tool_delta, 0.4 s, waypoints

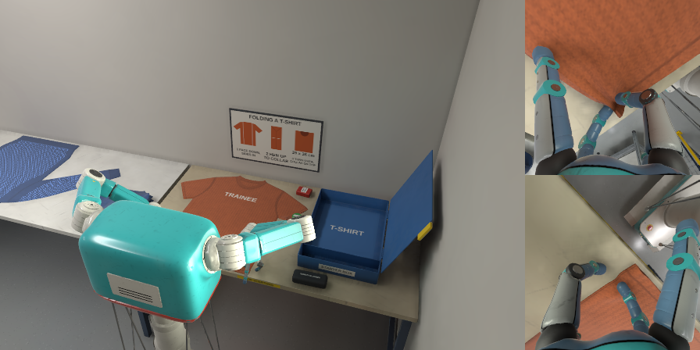R -58 1444 1317, 1 100 0, -95 0 31, 26, tips 0 -21 122, 94 0 110, 0 19 121, -94 0 110. L -502 1444 1457, 0 100 0, 95 0 -32, 9, tips 0 14 119, 92 0 113, 0 -8 117, -92 0 113. Base. Camera 1456, 0 58 82, 100 1 0

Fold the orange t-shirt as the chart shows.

R500500500500500500508t500498501i502500498m500506502r498500498 L500500500500500500532t500515506i506500494m500483507r494500494 B500500500
